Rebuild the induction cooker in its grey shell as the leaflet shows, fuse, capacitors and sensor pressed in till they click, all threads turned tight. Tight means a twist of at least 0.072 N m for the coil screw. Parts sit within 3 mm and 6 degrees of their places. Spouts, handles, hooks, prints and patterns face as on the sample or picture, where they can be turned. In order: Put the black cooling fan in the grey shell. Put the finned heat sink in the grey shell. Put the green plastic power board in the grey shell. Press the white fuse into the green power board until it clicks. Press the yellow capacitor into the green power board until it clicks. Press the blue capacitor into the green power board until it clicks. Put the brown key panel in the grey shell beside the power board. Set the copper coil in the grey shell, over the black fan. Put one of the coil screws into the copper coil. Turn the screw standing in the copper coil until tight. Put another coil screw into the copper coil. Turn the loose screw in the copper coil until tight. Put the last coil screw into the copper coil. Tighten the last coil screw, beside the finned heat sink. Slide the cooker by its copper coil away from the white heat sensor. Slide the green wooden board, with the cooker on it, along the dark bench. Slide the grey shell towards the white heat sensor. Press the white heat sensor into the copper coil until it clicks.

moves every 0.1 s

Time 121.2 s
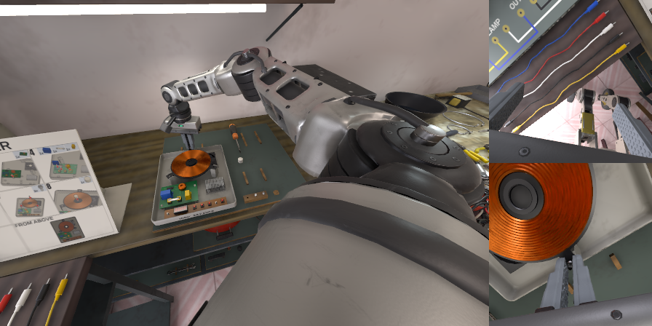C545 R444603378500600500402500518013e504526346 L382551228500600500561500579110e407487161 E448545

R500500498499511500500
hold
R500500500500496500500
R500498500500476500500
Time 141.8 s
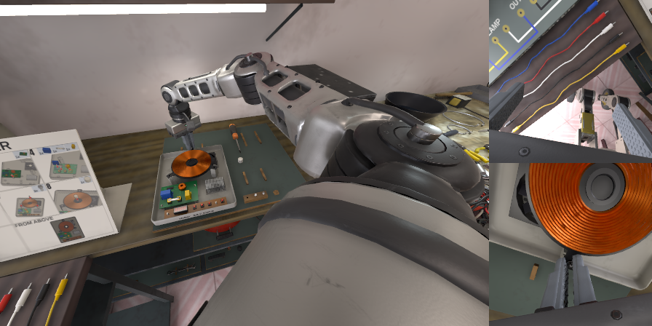C545 R444603378500600500432500426008e505528346 L382551228500600500561500579110e407486161 E448545

R500501499500503500500
R500501499500501500505
hold
hold
hold
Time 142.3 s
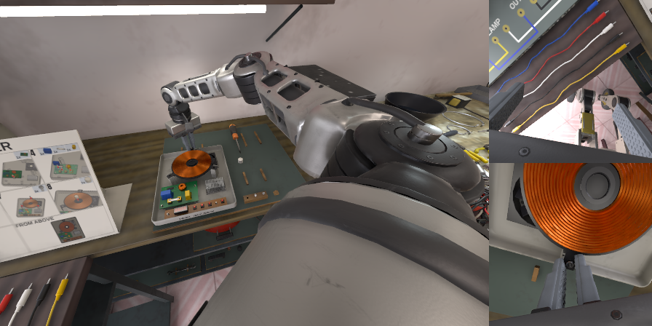C545 R444603378500600500431500428013e505528346 L382552228500600500561500579110e407486161 E448545

R502493498500498500500
R506486494500492500500
R519488486500478500500
R532495475499463500500e543486509
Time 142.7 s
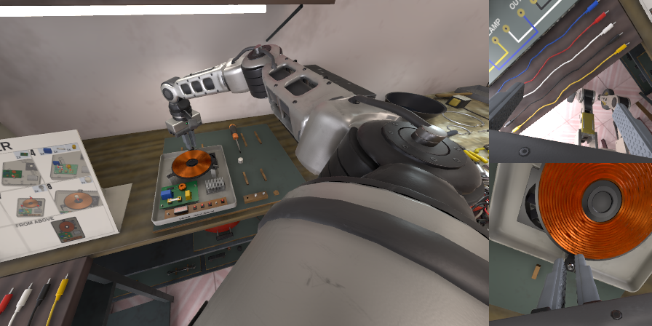C545 R446600376500600500438500421013e512524348 L382552228500600500561500579110e407486161 E448545

R540499470499454500500
R542499467500451500500
R542499466500450500500
R542499466500450500500e546499498
